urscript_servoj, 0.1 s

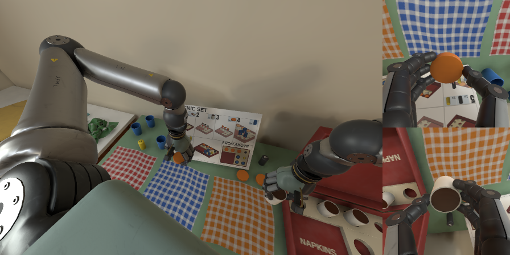R joints 122 28 -123 126 -60 12 85, 422 -123 185, 1 1 -100, -16 99 1, 46, tips 0 -34 145, 23 20 147, 0 30 147, -23 21 147. L joints 117 56 -120 137 -75 5 85, 372 256 168, 0 0 -100, -12 99 0, 53, tips 0 36 145, 23 -25 147, 0 -34 146, -23 -25 147. Torso joints 773. Base. Head 32 46. Camera 123 43 681, 59 36 -72, 52 -85 0
servoj([2.1333, 0.4845, -2.1520, 2.2005, -1.0395, 0.2180, 1.4752]) # right
rq_move(162) # right
set_thumb([0.000, -0.034, 0.145]) # right
set_index([0.023, 0.020, 0.147]) # right
set_middle([0.000, 0.030, 0.147]) # right
set_ring([-0.023, 0.021, 0.147]) # right
servoj([2.0373, 0.9781, -2.0914, 2.3957, -1.3050, 0.0824, 1.4790]) # left
rq_move(148) # left
set_thumb([0.000, 0.036, 0.145]) # left
set_index([0.023, -0.025, 0.147]) # left
set_middle([0.000, -0.034, 0.146]) # left
set_ring([-0.023, -0.025, 0.147]) # left
set_torso([0.773])
set_base([0.000, 0.000, 0.0000])
set_head([0.5508, 0.7986])

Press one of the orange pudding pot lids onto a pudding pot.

servoj([2.1341, 0.4836, -2.1509, 2.2011, -1.0399, 0.2188, 1.4765]) # right
rq_move(191) # right
set_thumb([0.000, -0.020, 0.142]) # right
set_index([0.023, 0.013, 0.144]) # right
set_middle([0.000, 0.023, 0.145]) # right
set_ring([-0.023, 0.014, 0.145]) # right
servoj([2.0376, 0.9797, -2.0918, 2.3965, -1.3053, 0.0819, 1.4785]) # left
rq_move(177) # left
set_thumb([0.000, 0.023, 0.142]) # left
set_index([0.023, -0.017, 0.145]) # left
set_middle([0.000, -0.029, 0.146]) # left
set_ring([-0.023, -0.017, 0.145]) # left
set_base([0.011, -0.062, -0.0025])
set_head([0.5479, 0.7981])
